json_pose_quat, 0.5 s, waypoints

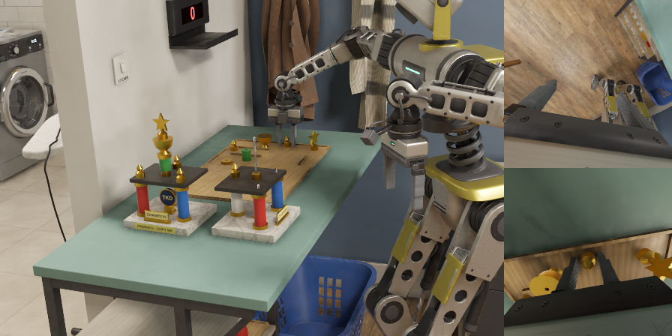R 229 -677 22, 0 0 -100, -82 57 0, 36. L 308 350 229, 0 0 -100, 0 -100 0, 110. Base. Camera 937 1616 793, -23 -91 -34, -96 26 -5
{"right": {"position": [0.229, -0.677, 0.022], "rotation": [0.000, 0.466, -0.885, 0.002], "gripper": 0.036}, "left": {"position": [0.308, 0.350, 0.229], "rotation": [0.001, 1.000, 0.000, 0.000], "gripper": 0.110}, "base": [0.000, 0.000, 0.000]}

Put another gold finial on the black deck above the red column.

{"right": {"position": [0.230, -0.674, 0.042], "gripper": 0.000}, "base": [0.000, 0.000, 0.001]}
